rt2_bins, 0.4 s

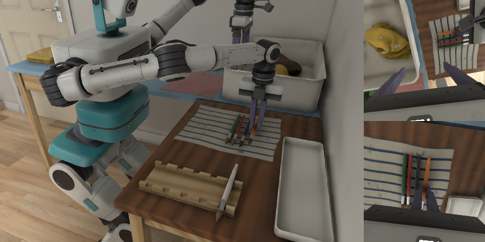R 550 53 29, 0 0 -100, 100 -6 0, 12. L 446 250 188, 0 0 -100, -7 -100 0, 128. Base. Camera 594 -775 516, -30 81 -50, 94 34 -1

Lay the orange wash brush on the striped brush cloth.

0 118 129 119 128 128 128 201 128 128 128 128 128 128 0 128 128 128
